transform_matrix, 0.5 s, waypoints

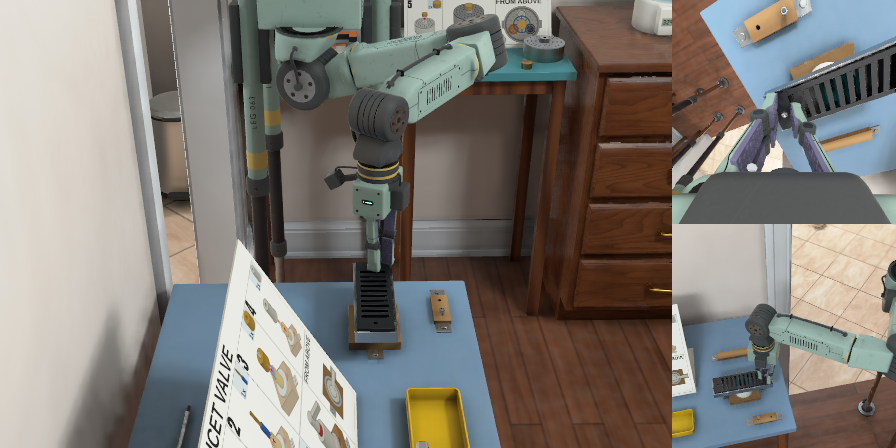R 693 141 912, 0 0 -100, 94 -34 0, 16. Base. Camera 1890 156 1674, -86 -6 -51, -6 100 -1
matrix: 0.343 0.939 0.001 0.693 0.939 -0.343 0.000 0.141 0.001 0.001 -1.000 0.912; gripper: 0.016
base: 0.000 0.000 0.000

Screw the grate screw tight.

matrix: -0.514 0.858 0.002 0.687 0.858 0.514 0.001 0.141 0.000 0.002 -1.000 0.912
